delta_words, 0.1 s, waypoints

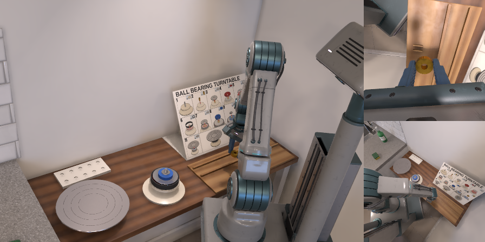R 310 936 1254, 1 100 1, -74 0 67, 33. Base. Camera 1060, 6 54 84, 99 -10 0

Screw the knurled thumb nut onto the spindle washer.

R left 91 up 17 near 38 ccw 32 close 6 B500500500
